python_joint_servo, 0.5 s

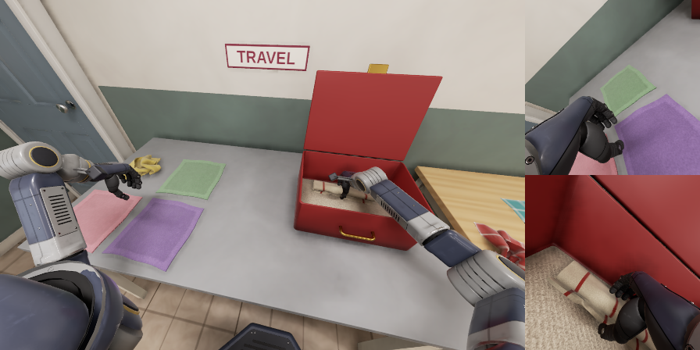R joints 34 67 -81 61 42 -48 36, 697 -219 833, 11 0 -99, 99 -1 11, 58, tips 15 10 124, 21 83 125, 4 83 125, -12 84 122, -27 86 109. L joints 75 51 -25 94 51 -105 -23, 404 513 982, 0 0 -100, -100 -1 0, 32, tips 15 -23 124, 20 -70 126, 4 -70 126, -12 -71 121, -27 -72 110. Torso joints 539. Base. Head 12 43. Camera 115 18 1406, 72 15 -68, 20 -98 0
right.servo_j([0.595, 1.171, -1.418, 1.059, 0.734, -0.841, 0.629])
right.gripper.move(0.058)
right.move_thumb(0.015, 0.010, 0.124)
right.move_index(0.021, 0.083, 0.125)
right.move_middle(0.004, 0.083, 0.125)
right.move_ring(-0.012, 0.084, 0.122)
right.move_little(-0.027, 0.086, 0.109)
left.servo_j([1.308, 0.887, -0.442, 1.643, 0.884, -1.837, -0.409])
left.gripper.move(0.032)
left.move_thumb(0.015, -0.023, 0.124)
left.move_index(0.020, -0.070, 0.126)
left.move_middle(0.004, -0.070, 0.126)
left.move_ring(-0.012, -0.071, 0.121)
left.move_little(-0.027, -0.072, 0.110)
torso.move(0.539)
base.move(0.000, 0.000, 0.000)
head.move(0.202, 0.744)

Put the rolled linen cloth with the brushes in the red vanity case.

right.servo_j([0.608, 1.164, -1.421, 1.083, 0.722, -0.851, 0.639])
right.move_index(0.021, 0.083, 0.126)
left.move_ring(-0.012, -0.072, 0.121)
left.move_little(-0.027, -0.073, 0.110)
